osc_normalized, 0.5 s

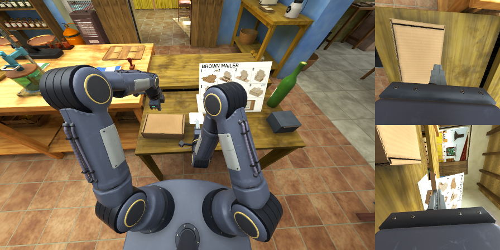R 466 -38 134, 99 4 -10, 10 0 99, 0. L 554 189 151, 18 0 -98, 98 1 18, 0. Base. Head 2 54. Camera 46 3 704, 58 2 -81, 4 -100 0

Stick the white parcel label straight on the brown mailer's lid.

[-0.017, 0.691, -0.044, -0.005, -0.032, -0.030, 0.99, 0.000, 0.002, 0.000, 0.000, 0.000, 0.000, 1.00, 0.000, 0.000, 0.000, 0.000, 0.000]
